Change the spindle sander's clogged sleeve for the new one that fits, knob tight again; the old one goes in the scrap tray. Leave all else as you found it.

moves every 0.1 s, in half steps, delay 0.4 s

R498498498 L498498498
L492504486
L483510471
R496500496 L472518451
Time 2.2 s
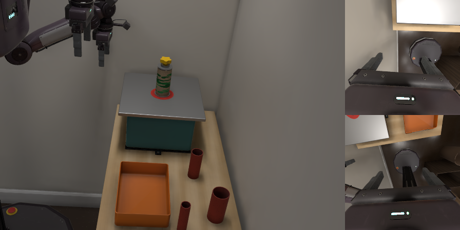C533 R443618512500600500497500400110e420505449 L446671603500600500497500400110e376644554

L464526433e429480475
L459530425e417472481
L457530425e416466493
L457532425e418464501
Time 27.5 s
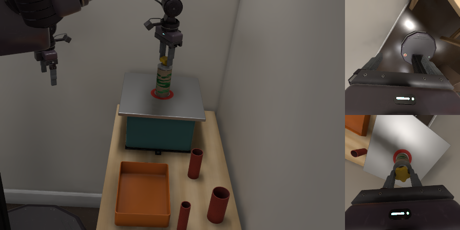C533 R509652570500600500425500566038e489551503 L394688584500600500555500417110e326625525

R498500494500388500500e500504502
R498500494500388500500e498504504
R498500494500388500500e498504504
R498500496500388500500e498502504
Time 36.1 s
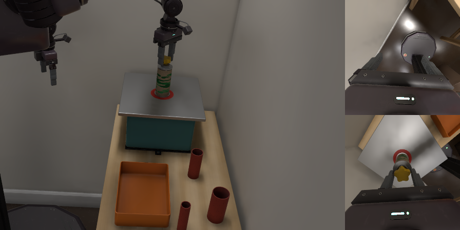C533 R509651570500600500422500437047e490553502 L393688584500600500555500416110e326625525

R500498496500612498500e502516502
R500498498500612500500e498506504
R498498498500612500500e498504504
R496498498500614500500e498502504
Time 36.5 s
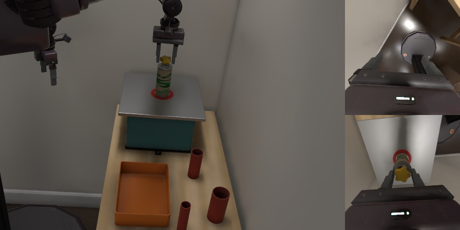C533 R508651570500600500402500517047e492559501 L393688584500600500555500417110e326625525

R498498498500614500500e498498502
R498498498500612500500e498500502
R498498498500612500500e498498502
R500498498500612500500e498504504
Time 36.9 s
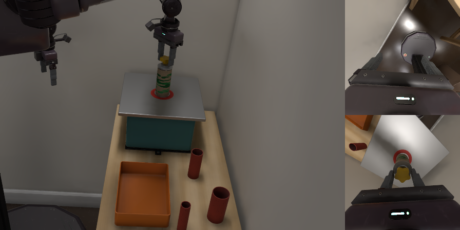C533 R509651570500600500439500580047e493560501 L394688584500600500555500417110e326625525

R500498498500612500500e498504504
R498500496500614500500e498502504
R498500496500614500500e498502504
R498498498500612500500e498504504
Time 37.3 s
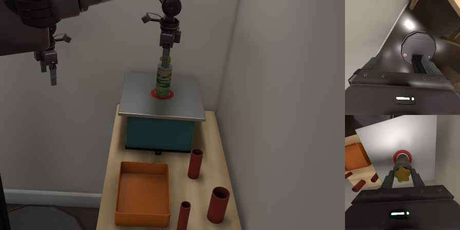C533 R508651570500600500531500595047e493559501 L393688584500600500555500416110e326625525

R498498498500612500500e498500502
R498498498500612500500e498498502
R498498498500614500500e498502504
R500498498500608500483e498504504
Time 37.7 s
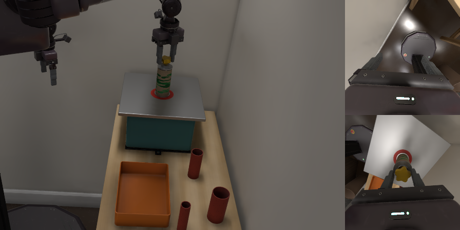C533 R508651570500600500588500548047e493560501 L393688584500600500555500416110e326625525

R500500496500576500500
R498500496500540500500
R498500496500516500500
R498498498
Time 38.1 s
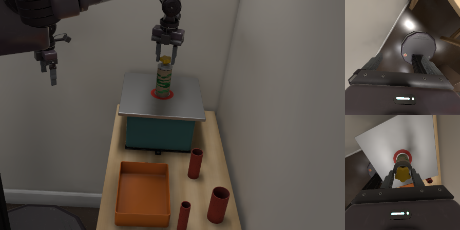C533 R508651570500600500594500465047e492559501 L393688584500600500555500416110e326625525

hold
hold
R498498498500500500490
hold
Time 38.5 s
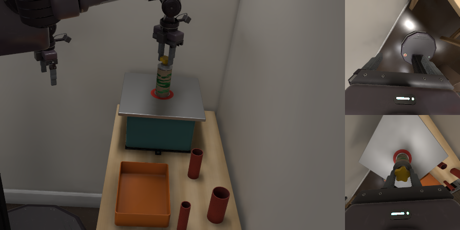C533 R509651570500600500574500433038e493561501 L394688584500600500555500417110e326625525

hold
R498498498500452500500e494484504
R498498498500402500500
R498498498500386500500
R498498498500384500500e488472508
R498498498500384500500
R498498498500384500500
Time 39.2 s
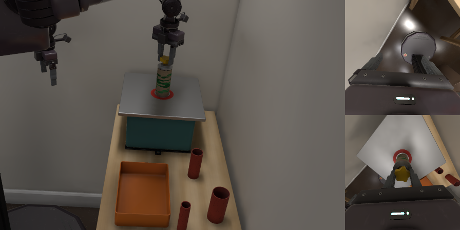C533 R509651570500600500593500463037e492558501 L394688584500600500555500416110e326625525

R496498498500384500500e492488506
R496498498500384500500e496496504
R496498498500384502500e498502504
R496498498500384500500e500504502
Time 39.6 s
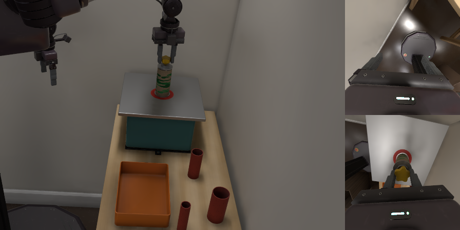C533 R509651570500600500592500538037e490553502 L394688584500600500555500416110e326625525

R496498496500384500500e500506502
R496498496500386500500e500504502
R496498496500384500500e498502504
R496498496500384500500e498502504
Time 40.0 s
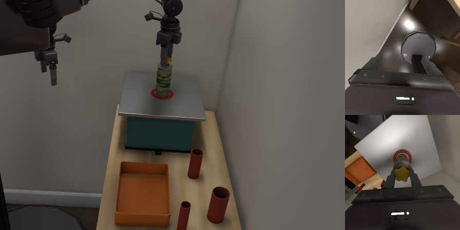C533 R509651570500600500529500596037e489551503 L394688584500600500555500416110e326625525

R496498496500384500500e498502504
R496498496500384500500e498502504
R496498496500384500500e498504504
R496498496500386500500e498504504
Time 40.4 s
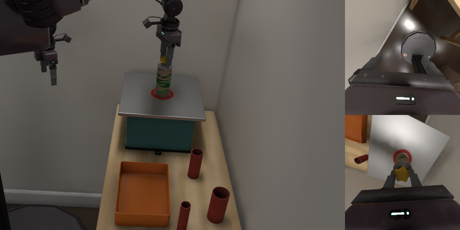C533 R509651570500600500436500577037e489551503 L394688584500600500555500417110e326625525

R498496496500384500500e498504506
R498496496500384500500e498502504
R498494496500384500500e498500502
R498494496500384500500e498500502
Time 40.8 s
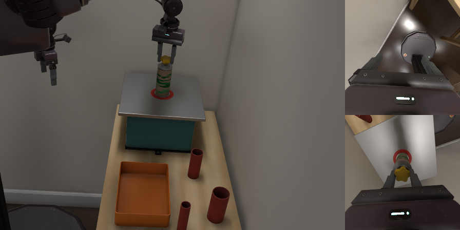C533 R509651570500600500401500511037e489551503 L394688584500600500555500417110e326625525

R498496496500386500500
R500496498500394500500
R500496498500432500500
hold
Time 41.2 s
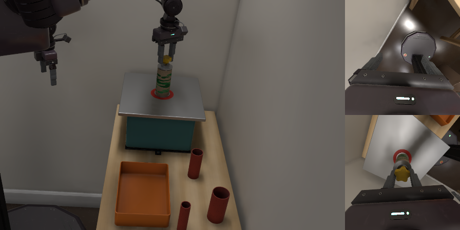C533 R508651570500600500428500430037e489550503 L393688584500600500555500417110e326625525

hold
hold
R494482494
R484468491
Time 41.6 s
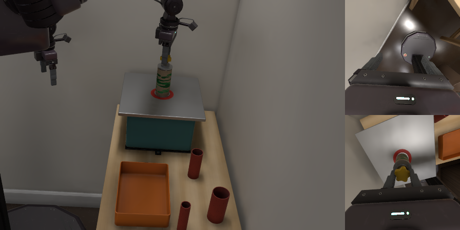C533 R508650570500600500483500401037e487547504 L393688584500600500555500417110e326625525

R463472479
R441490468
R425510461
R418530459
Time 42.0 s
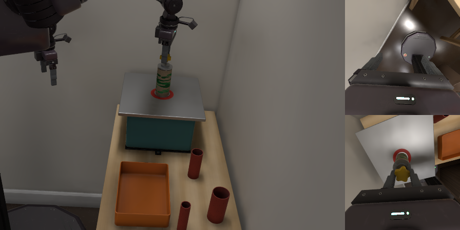C533 R508648570500600500483500402038e487546503 L394688584500600500555500416110e326625525

R429556463
R443576470
R455584478
R465582483
